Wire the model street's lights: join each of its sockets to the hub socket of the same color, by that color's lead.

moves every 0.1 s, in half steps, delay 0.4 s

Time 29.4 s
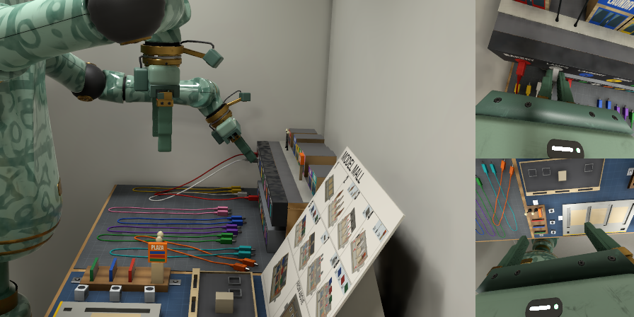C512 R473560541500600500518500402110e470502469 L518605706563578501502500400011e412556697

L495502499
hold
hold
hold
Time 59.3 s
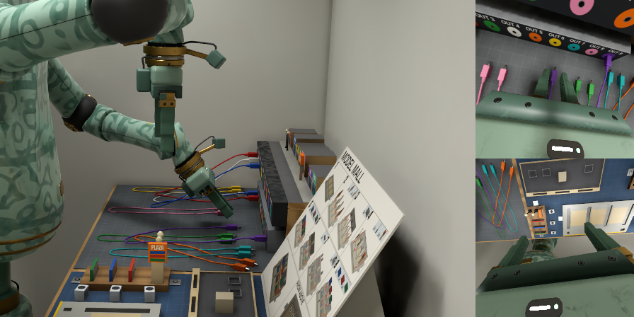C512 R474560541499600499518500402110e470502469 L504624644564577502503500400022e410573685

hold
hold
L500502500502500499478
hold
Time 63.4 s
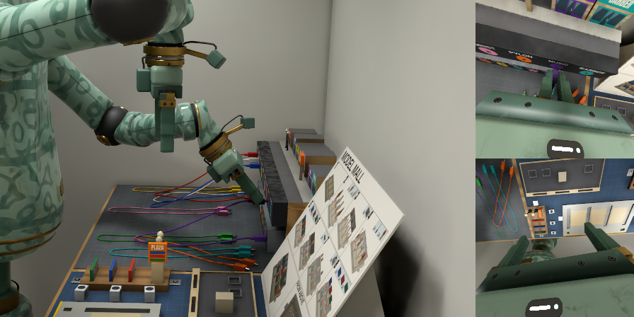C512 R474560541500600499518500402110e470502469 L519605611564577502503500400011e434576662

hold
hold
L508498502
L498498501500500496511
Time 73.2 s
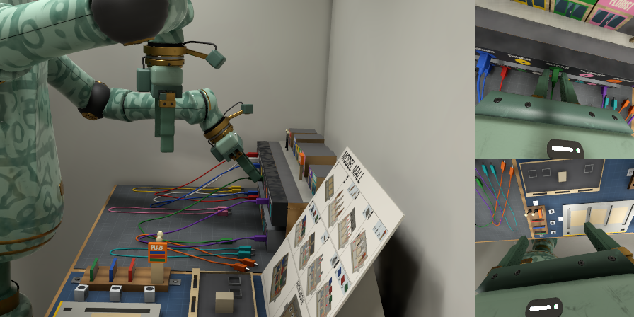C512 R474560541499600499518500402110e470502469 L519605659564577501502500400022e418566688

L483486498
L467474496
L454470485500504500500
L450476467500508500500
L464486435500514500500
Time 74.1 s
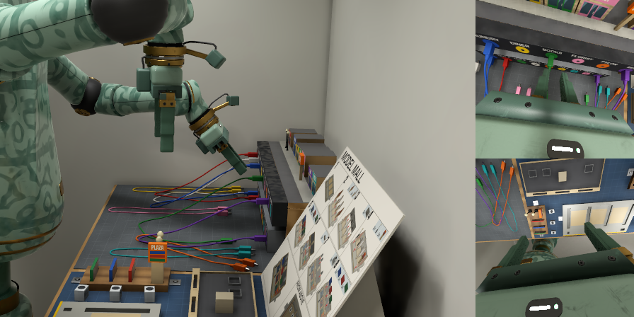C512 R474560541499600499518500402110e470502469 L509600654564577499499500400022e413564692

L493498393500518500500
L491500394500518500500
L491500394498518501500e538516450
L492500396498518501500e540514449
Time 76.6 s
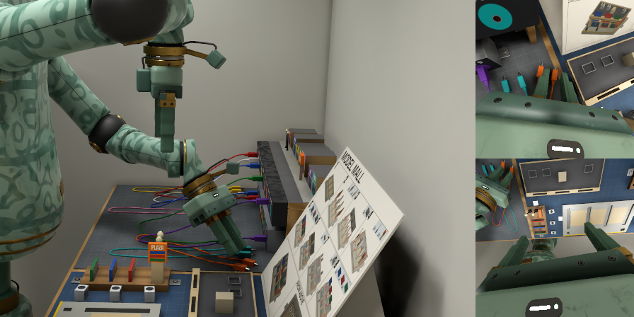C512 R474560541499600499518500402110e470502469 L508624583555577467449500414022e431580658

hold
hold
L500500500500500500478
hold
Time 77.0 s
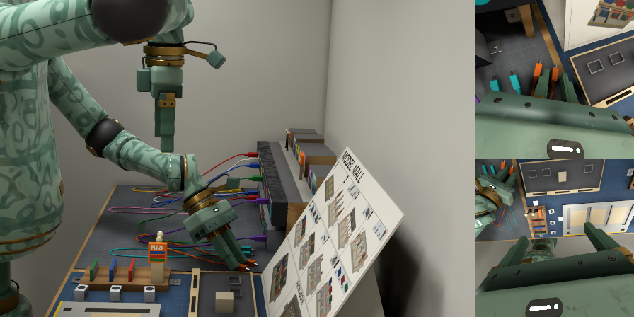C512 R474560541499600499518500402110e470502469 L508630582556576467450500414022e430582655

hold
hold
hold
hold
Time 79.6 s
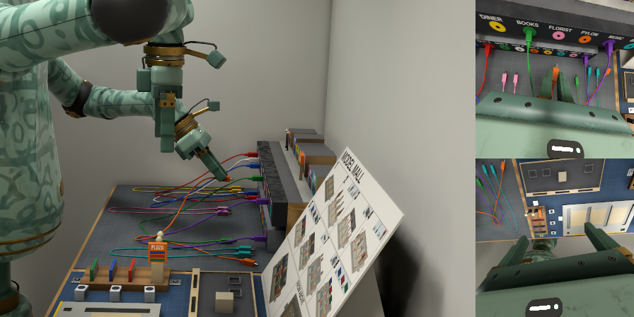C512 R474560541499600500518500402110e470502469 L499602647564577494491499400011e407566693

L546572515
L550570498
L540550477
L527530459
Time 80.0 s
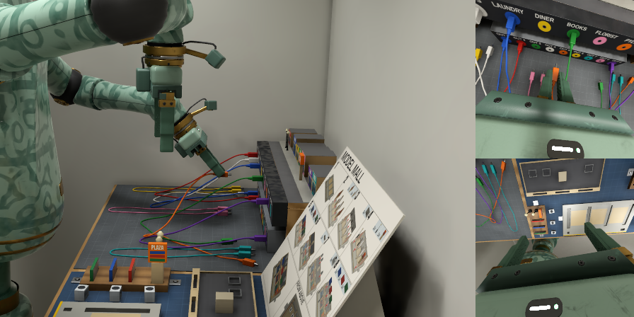C512 R474560541500600499518500402110e470502469 L500608666564577501502499400011e400561698

L515514454
L507508464
L502504480
L500500493
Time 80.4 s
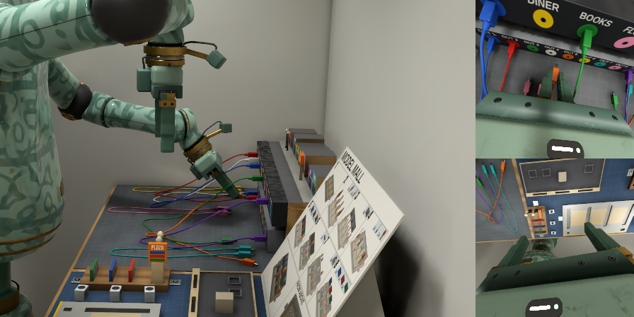C512 R474560541499600499518500402110e470502469 L507619664564577501503499400011e405567692

hold
hold
hold
hold
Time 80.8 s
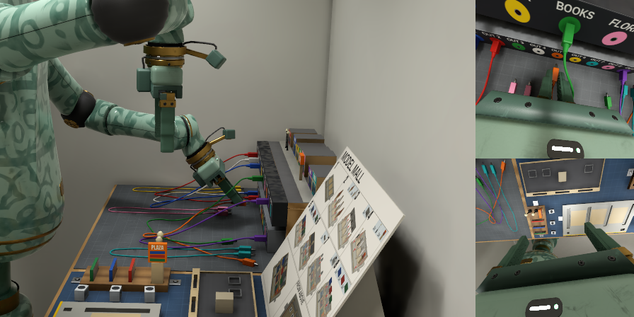C512 R474560541499600499518500402110e470502469 L509620658564577501503500400011e408571688

hold
L502500499
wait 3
L507512500
L514524501
L521530500
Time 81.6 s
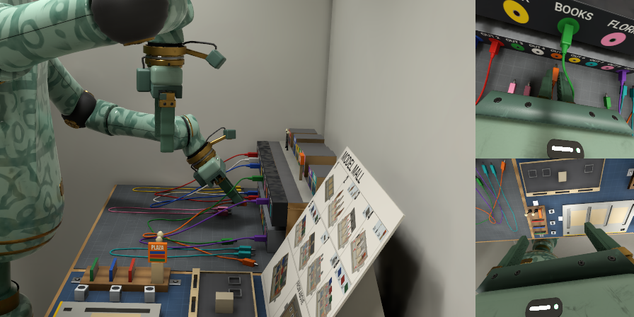C512 R474560541499600499518500402110e470502469 L509620658564577501503499400011e408571688

L523528500
L523518500
L523506500
L523500500
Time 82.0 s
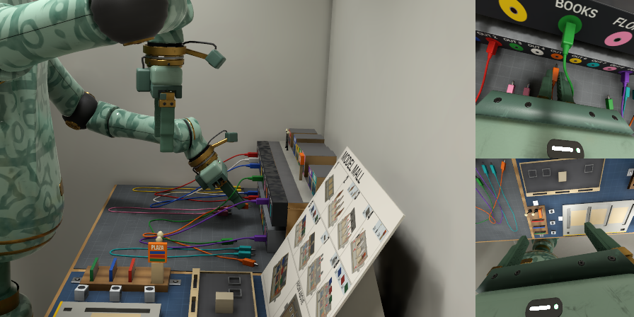C512 R474560541500600499518500402110e470502469 L511623658564577501503499400011e409572686

L525498499
L531498501
L537500504
L532502502
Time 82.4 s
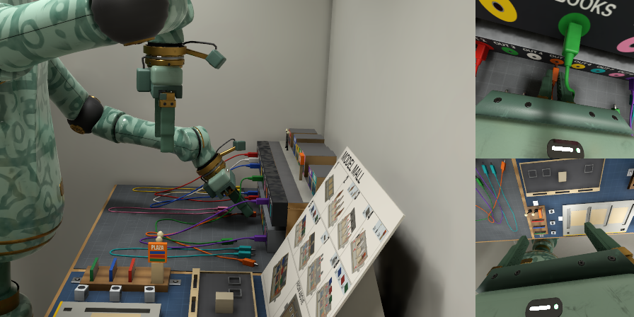C512 R474560541500600499518500402110e470502469 L516627658564577501502500400011e413574683

hold
hold
hold
L510502501
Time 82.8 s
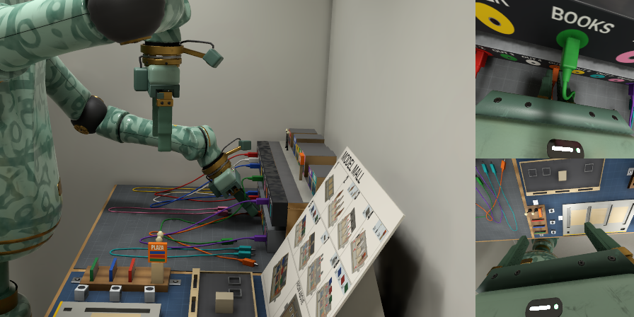C512 R473560541500600499518500402110e470502469 L519627658563577501502500400011e416574681

L498502501500498496511
L497502499
hold
L497498499
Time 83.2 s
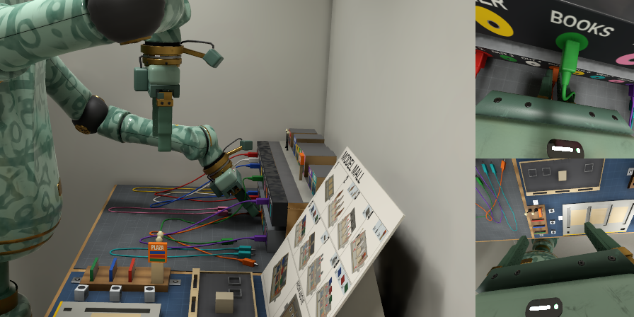C512 R473560541500600500518500402110e470502469 L519627658563578501502500400011e417574682

hold
hold
hold
hold
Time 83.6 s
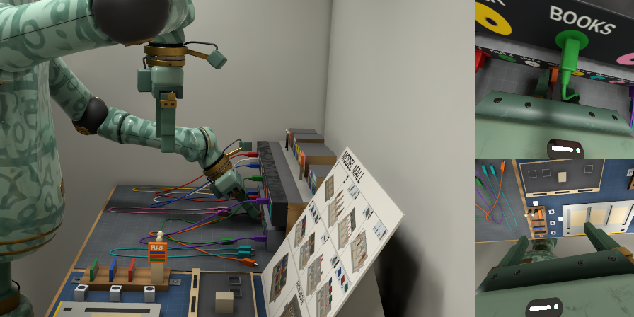C512 R474560541499600499518500402110e470502469 L519627658564577502503500400022e416574682

L483486498e490490515
L467470499
L451452499
L439440499501502502500
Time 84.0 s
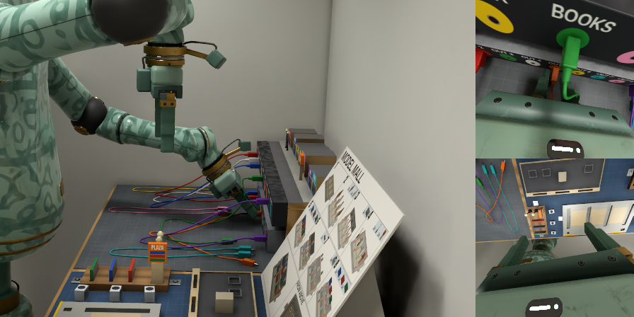C512 R474560541499600499518500402110e470502469 L519627658564576502503499400022e415574682

L433428497
L434424490500502500500
L447432464
L463444436500502500500
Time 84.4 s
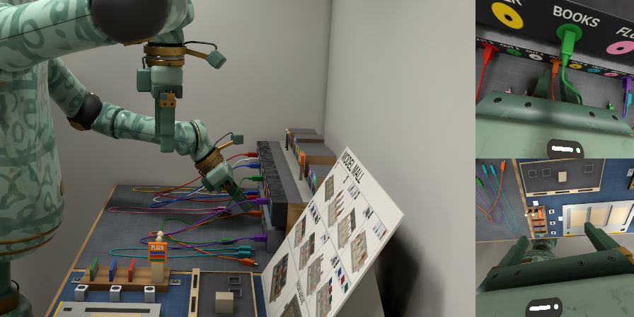C512 R474560541499600499518500402110e470502469 L513622658564576502503500400022e411572686

L489464414
L509480400
L519490394500502500500
L520492396
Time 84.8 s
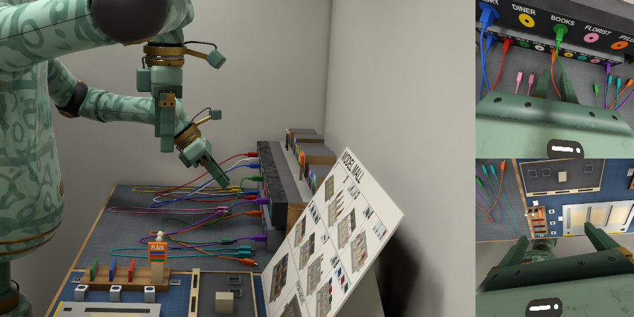C512 R474560541499600499518500402110e470502469 L500607655564576501502500400022e403566694

L518492397500502500500e561530427
L518492397
L521496397
L520506400498502501500
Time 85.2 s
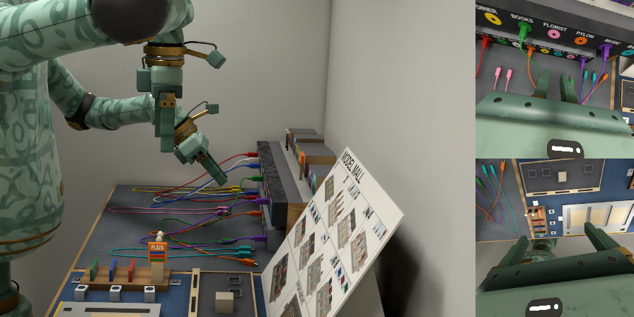C512 R474560541499600499518500402110e470502469 L500602633564577501501500400022e415575680

L520532419
L520558439500502500500
L516572468e504506479
L510570489499502498500
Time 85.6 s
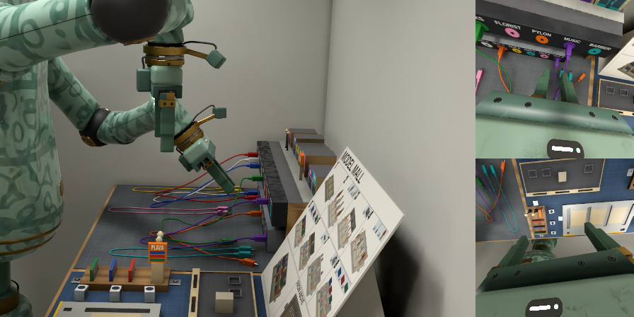C512 R474560541500600499518499402110e470502469 L504601614564577500500500400022e424579668

L506554503
L504536502
L501516502
hold
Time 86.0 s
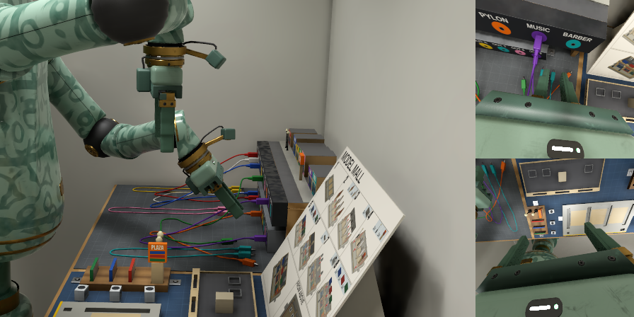C512 R474560541500600499518500402110e470502469 L509612601564577500499500400022e428582657

hold
hold
hold
hold
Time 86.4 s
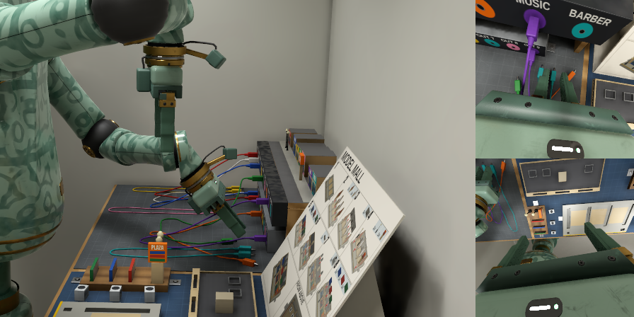C512 R474560541499600499518500402110e470502469 L510619601564577499499500400022e427583657

L503514501500498500500
L506528499500496500500
L506536499500496500500
L506534499500496500500
L503530498
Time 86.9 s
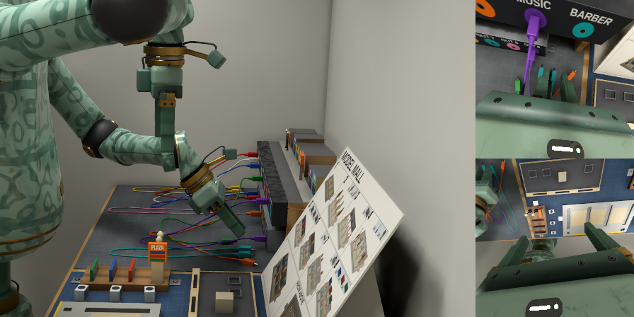C512 R474560541499600499518500402110e470502469 L510620601564577499499500400022e427583657

L503526498
L503522501
L503518501
L500510500
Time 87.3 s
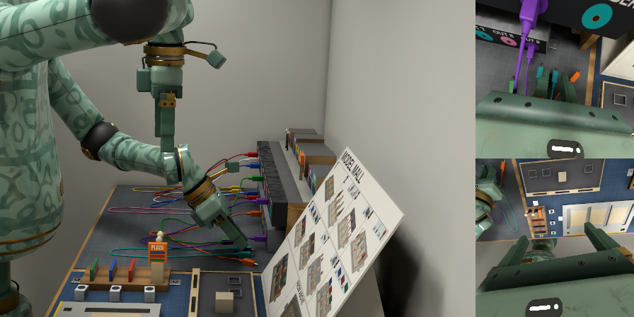C512 R474560541499600499518500402110e470502469 L511626601564577501502500400022e427584655

hold
hold
L498502501501500502478
hold
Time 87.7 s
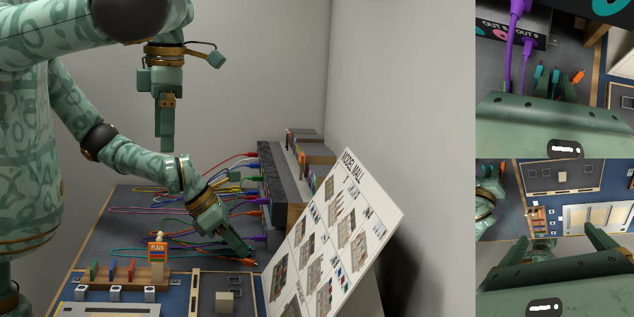C512 R474560541500600499518500402110e470502469 L512630600564577501502500400022e427584653

hold
L498502501500500500500
hold
hold
L496482500e505496509
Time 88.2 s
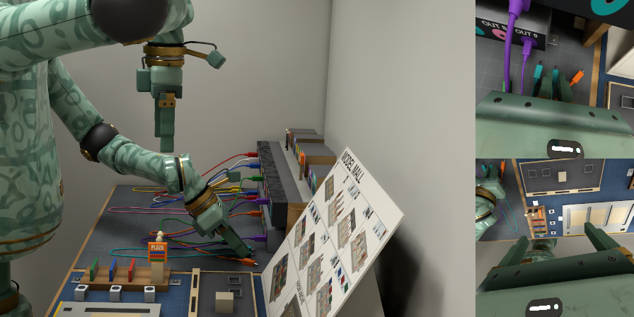C512 R474560541499600499518500402110e470502469 L512630600564576501502500400011e427584653

L491456501e504494511
L484426500e503494512
L478410501e499496510
L471400506e498498508
L468400516e497498511
L469424546500498500500e485494534
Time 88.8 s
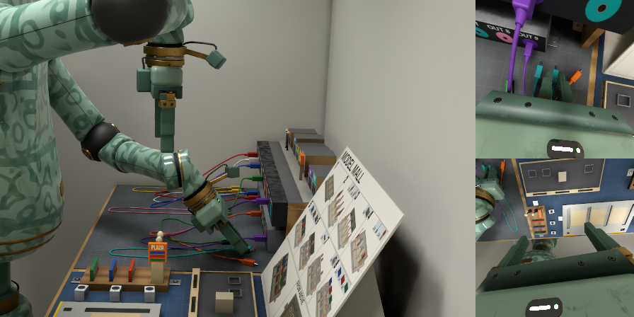C512 R474560541499600499518500402110e470502469 L511627600564577501502500400011e427584655

L470452580e471488561
L474480601e458482583
L479496610e449474590
L480506612e444466591
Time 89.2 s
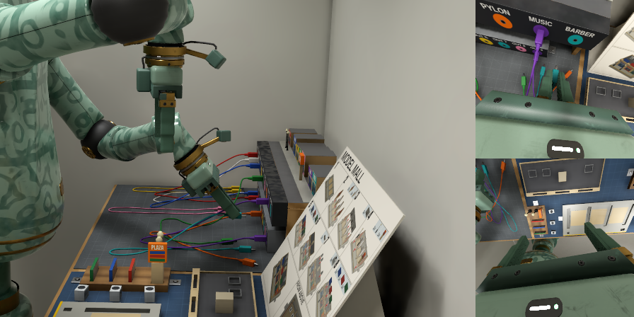C512 R474560541499600500518500402110e470502469 L505605603564577501501500400011e426583659

L485512604
L509538571
L539566535
L553574508502498499500
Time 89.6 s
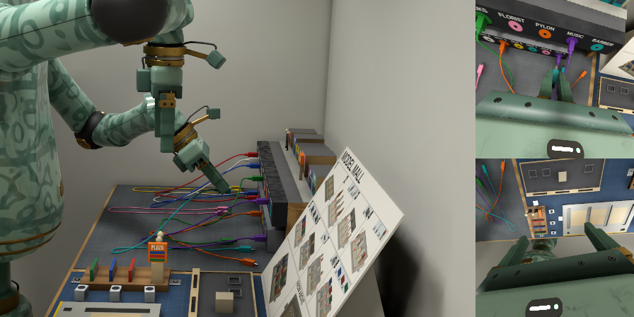C512 R474560541499600500518500402110e470502469 L500601620564577501502499400011e419580672

L551566500
L537544499
L522528499
L511514498
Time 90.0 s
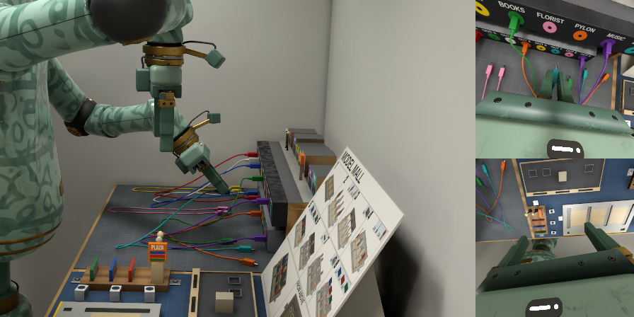C512 R474560541500600499518500402110e470502469 L502609636564577501502499400011e412576682

hold
hold
hold
hold
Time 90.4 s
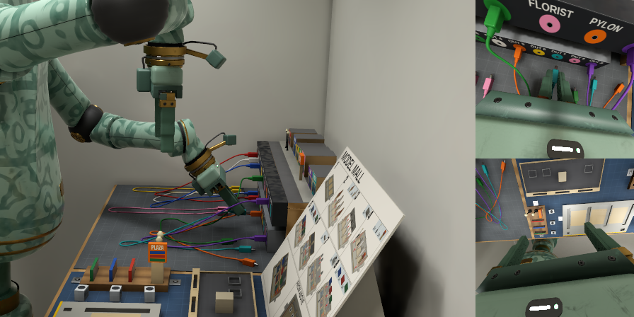C512 R474560541500600499518500402110e470502469 L510620636564577502503500400011e415578677

L507512500
L514524501
L519528501
L521524500
L523516500
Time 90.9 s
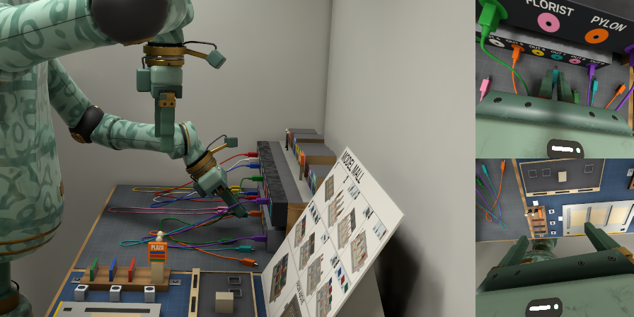C512 R474560541499600499518500402110e470502469 L510620636564576502503500400011e415578677

L523506500
L523500500
L523500500
L524500502
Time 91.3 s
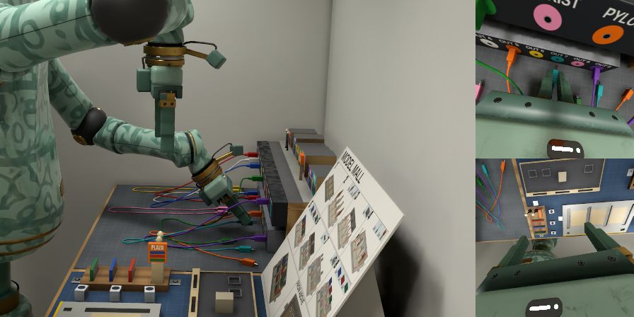C512 R474560541499600499518500402110e470502469 L514625636564577502503500400011e417579674

L526498501
L522500501
hold
hold
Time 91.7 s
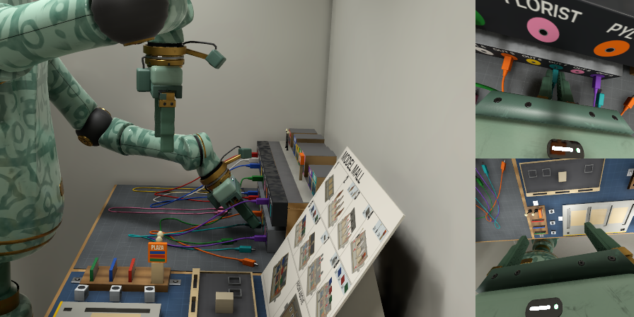C512 R474560541500600499518500402110e470502469 L519626636564577502503500400011e422579671

hold
hold
hold
hold
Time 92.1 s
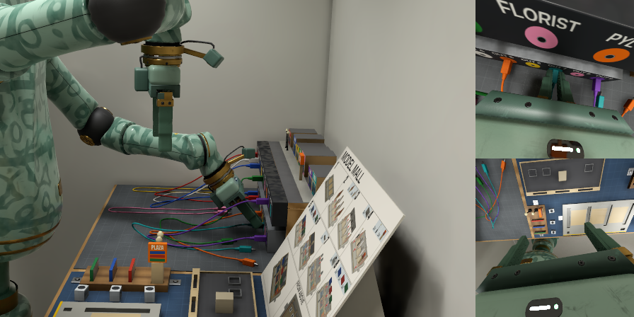C512 R473560541500600499518500402110e470502469 L520626636563577502503500400011e422578671

hold
hold
hold
hold
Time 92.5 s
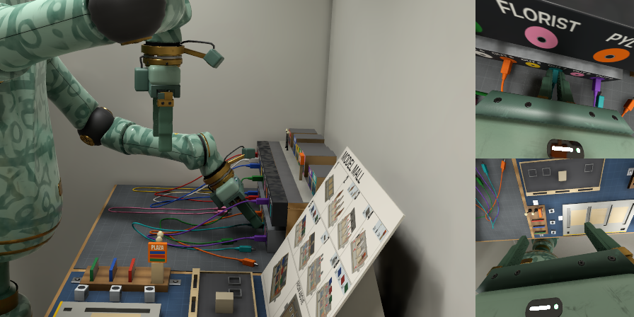C512 R473560541500600499518500402110e470502469 L520626636563577502503500400011e423579671

hold
hold
hold
hold
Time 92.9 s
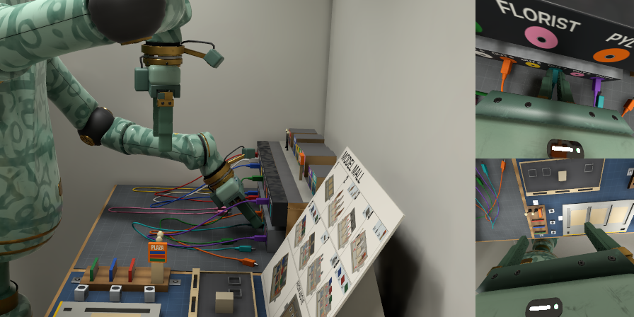C512 R473560541500600499518500402110e470502469 L520626636563577502503500400011e423579671

hold
hold
hold
hold
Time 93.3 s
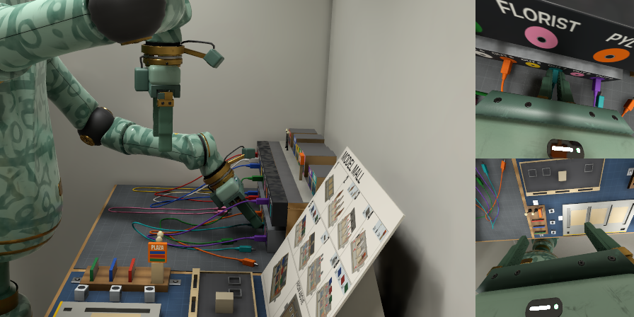C512 R473560541500600499518500402110e470502469 L520626636563577502503500400011e423579671

hold
L507498500e503494505
L500498500499500498511e496496509
L497498499
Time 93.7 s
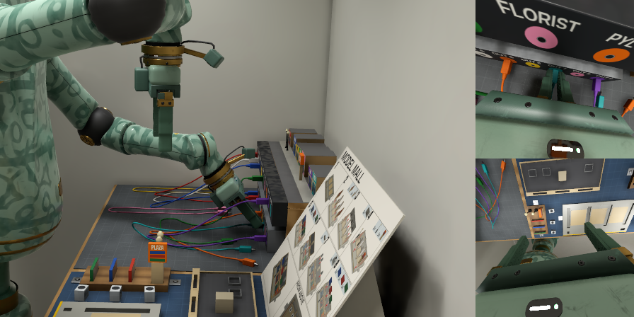C512 R473560541500600499518500402110e470502469 L520626636563577502503500400011e423579671

hold
L496498500501500497500
hold
hold
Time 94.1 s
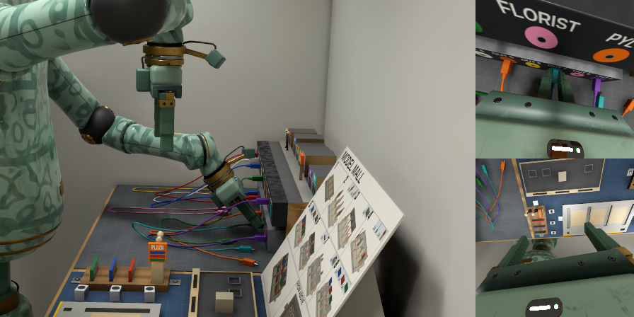C512 R474560541499600499518500402110e470502469 L520626636563577502503500400022e422578672

hold
hold
L481484499
L465468500
